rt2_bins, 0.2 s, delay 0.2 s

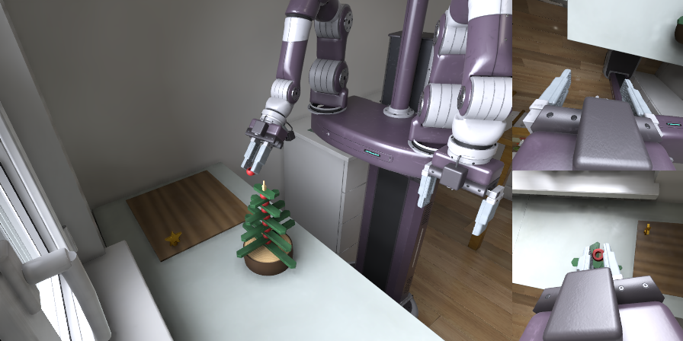R 449 -79 1092, 69 18 -70, 26 -96 1, 23. L 281 347 1116, 0 0 -100, 0 -100 0, 94. Base. Camera 842 544 1529, -47 -71 -52, -81 58 -6

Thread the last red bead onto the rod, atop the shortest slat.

0 125 132 128 129 127 130 217 128 128 128 128 128 128 0 128 128 128
